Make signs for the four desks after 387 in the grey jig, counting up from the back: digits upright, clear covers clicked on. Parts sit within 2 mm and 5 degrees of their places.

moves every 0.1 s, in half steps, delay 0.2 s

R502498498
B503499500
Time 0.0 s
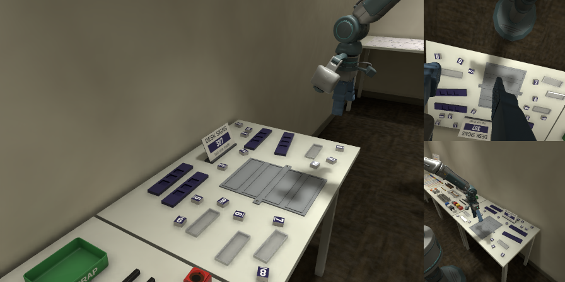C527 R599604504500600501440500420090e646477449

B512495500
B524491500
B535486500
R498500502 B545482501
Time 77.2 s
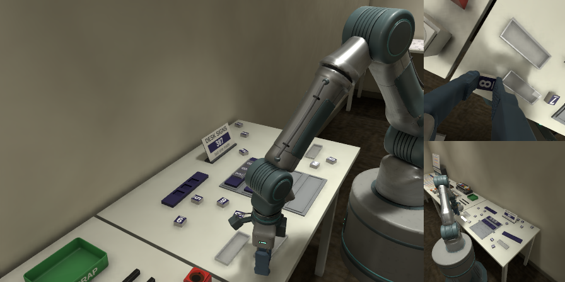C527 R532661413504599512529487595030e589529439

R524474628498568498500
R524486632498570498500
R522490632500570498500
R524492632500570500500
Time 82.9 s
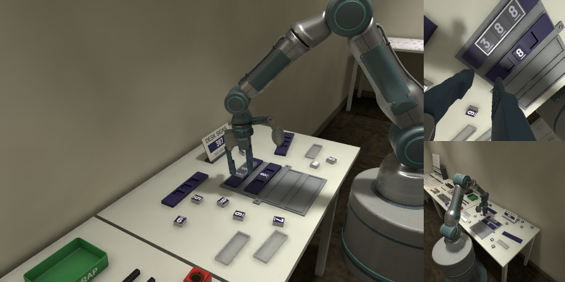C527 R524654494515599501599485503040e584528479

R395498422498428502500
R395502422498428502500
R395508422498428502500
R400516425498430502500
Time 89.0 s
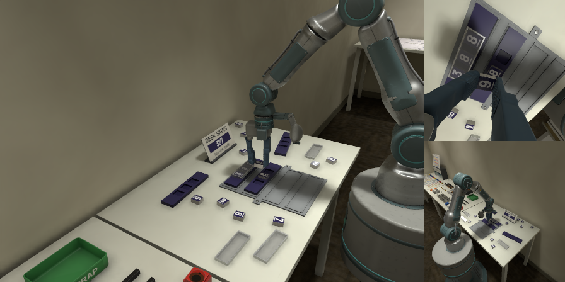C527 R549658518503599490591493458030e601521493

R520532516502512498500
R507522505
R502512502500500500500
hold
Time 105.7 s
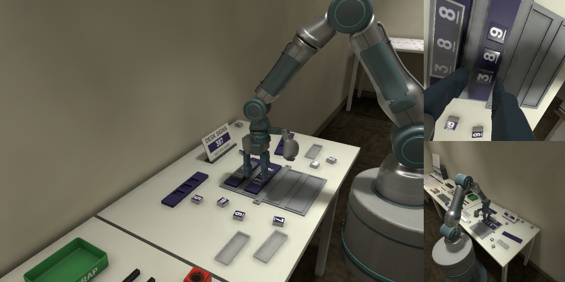C527 R543661501512599491584485447048e592524486

R463470377502502500500
R459482370500502500500
R459492366500502502500
R459496366
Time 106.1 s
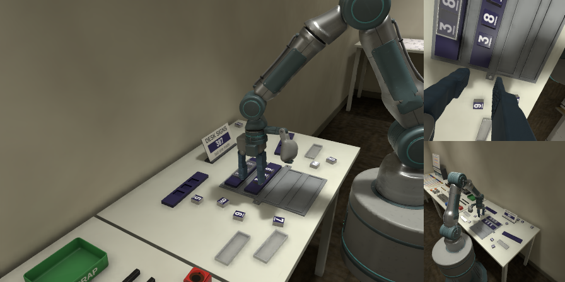C527 R535654478511599493583487446048e593522474

R461502365
R461506367498500502500
R461516369
R463524375498502502500
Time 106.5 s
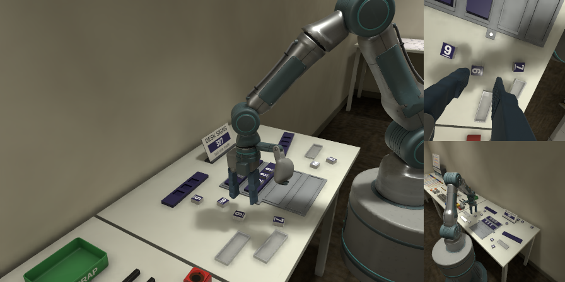C527 R526655450510599494583488446048e588525461

R468536399498502502500
R478542427
R489540457498500502500
R495532478
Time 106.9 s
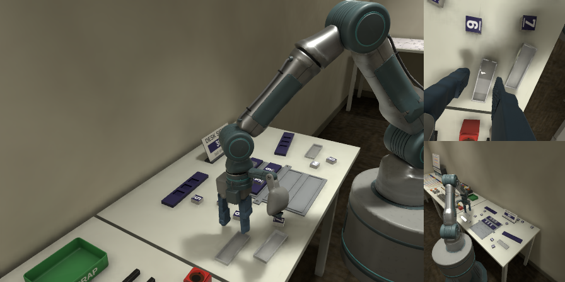C527 R519662429509599495583489445048e581532450

R498520492
R500512498
hold
hold
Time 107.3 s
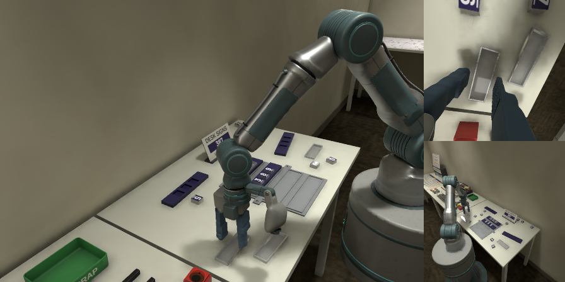C527 R518667425509599494583490445048e578535448

hold
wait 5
R502508502
R502518502
R502520502
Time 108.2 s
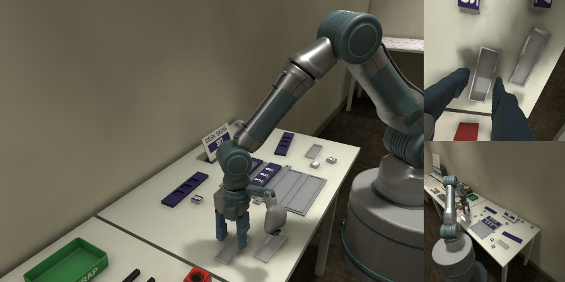C527 R518668426508599494583490445048e577536448

R502514502
R502508502
R502504502
hold
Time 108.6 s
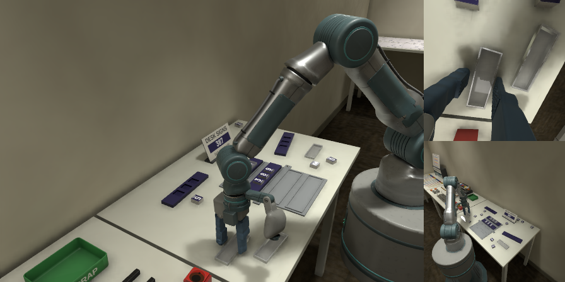C527 R518672426509599494583490445048e575538447

hold
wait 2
R502498500500500500482
R500498500
R500496502
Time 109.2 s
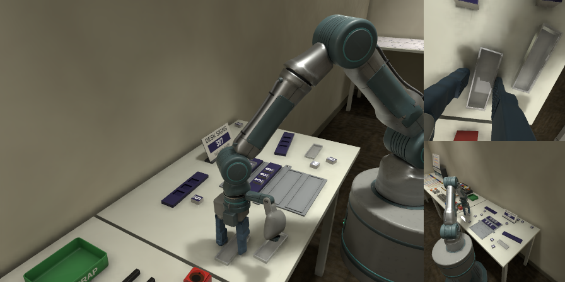C527 R518672426509599494583490445048e575538447

R498496502
R500496502
hold
hold
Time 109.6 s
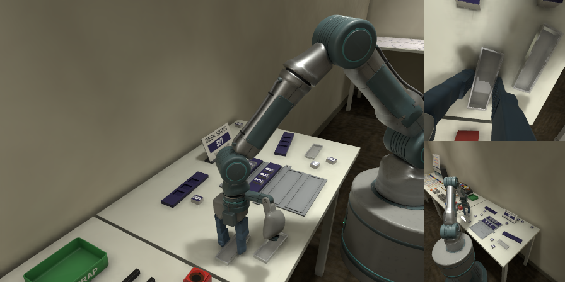C527 R518672426509599494583489445039e575538448

hold
R502488500
R502474502
R506454509
R511438522
R522432555
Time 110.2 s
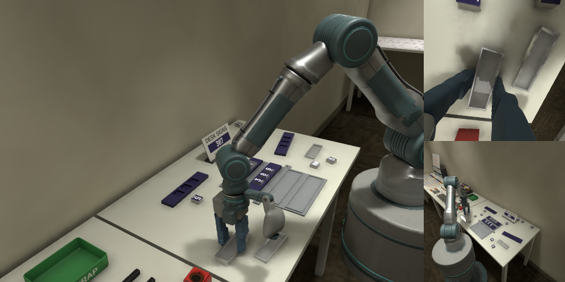C527 R518669426509599494583490445039e577535449

R535436587500500502500
R545454611
R549472622502500502500
R550488626502498502500
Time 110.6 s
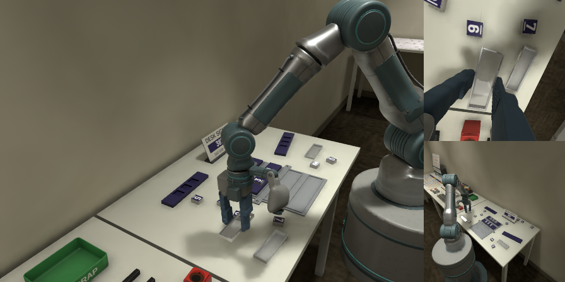C527 R523656439507600493583490445039e588526458

R548492629503498503500
R551496630
R551498630502500502500
R550502628502500502500
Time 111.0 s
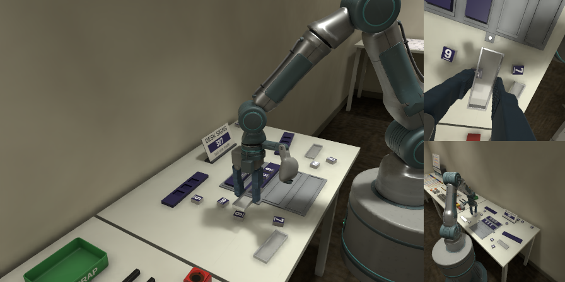C527 R533654465505600494584492446039e596520470

R550506628505498503500
R550514626
R547518621502498502500
R540526600502500502500
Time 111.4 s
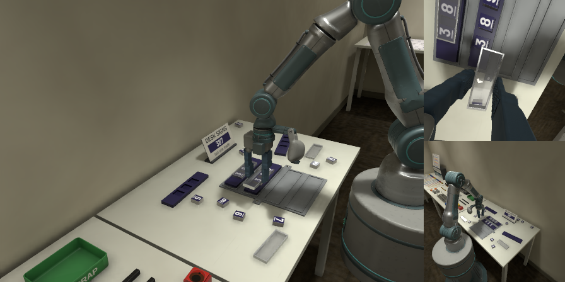C527 R543655492503600495584494446039e601519480

R531530577
R518530547
R509526525
R504520507
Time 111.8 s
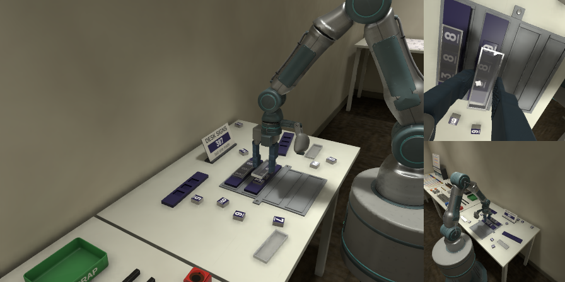C527 R550660511502600495584495446039e600521489

R502512502
hold
hold
hold
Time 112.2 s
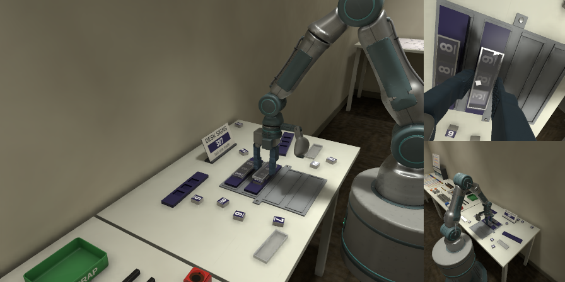C527 R551664513503600496584495446039e598522491

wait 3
R502504500
R500510500
R500510500
R500504500
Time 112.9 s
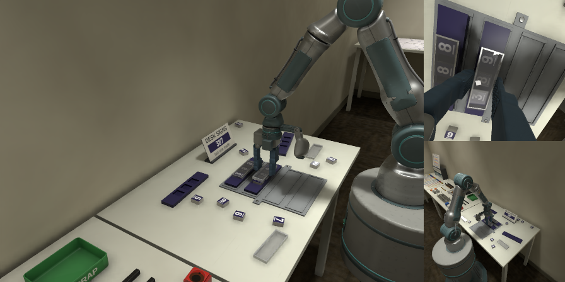C527 R551666513503600496584495446039e597523491

R498500498
R495500497
hold
R498500498498498498500
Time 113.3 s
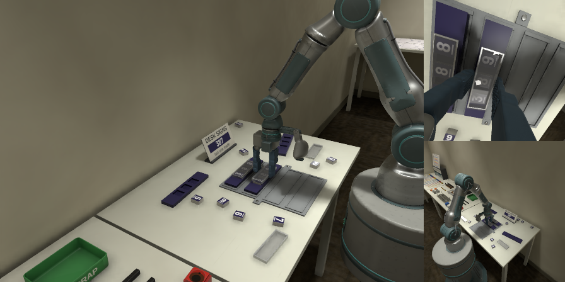C527 R550666513503600496584495446039e596523491

R500500500499498496500
R502502500499500494500
R504502499498500492500
R504504501499500494500
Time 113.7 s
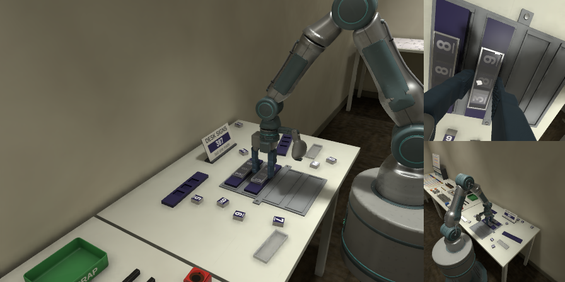C527 R549667513506600495584493447039e594524492

R502502502499500496500
R502500500
hold
hold
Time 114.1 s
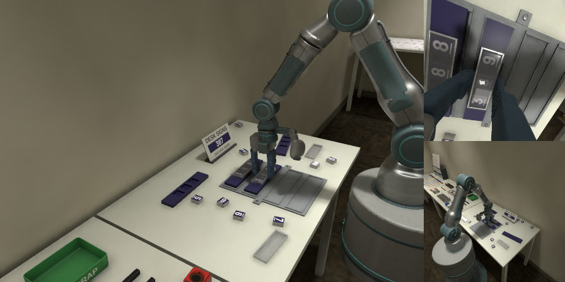C527 R550668513509599494584489447039e593525492

R502506500
R502512500
R502518500
R502524500
R502526500
R502528500
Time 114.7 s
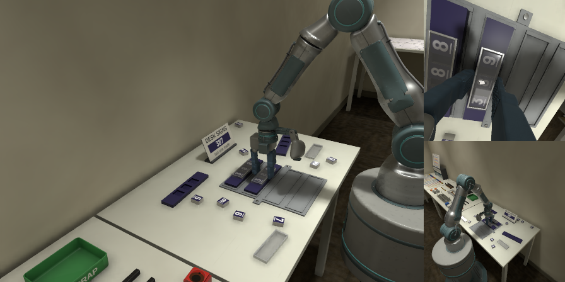C527 R550668513508599494584490447039e592526493

R502530500
R502528500
R502518500
R502510500
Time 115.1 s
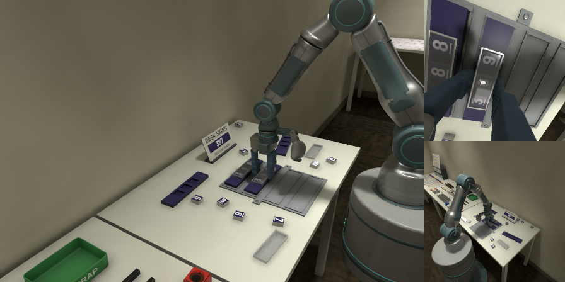C527 R550668513507600495584491447039e593526492

R502502500
R502496500
R502494500
R502494500
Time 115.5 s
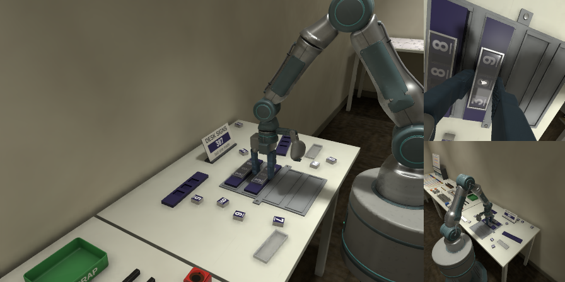C527 R550668513508600495584490447039e593526492

R502494500
hold
hold
hold
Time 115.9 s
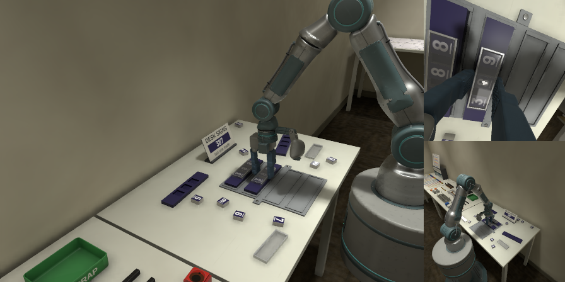C527 R550668513509599494584489447039e593525492

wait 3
R502498500500500500507
R502500500
hold
R502500500
hold
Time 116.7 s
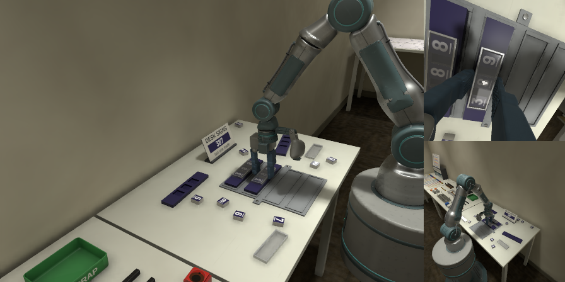C527 R550668513509599494584489447040e593526492

hold
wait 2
R502498500500500500516
hold
hold
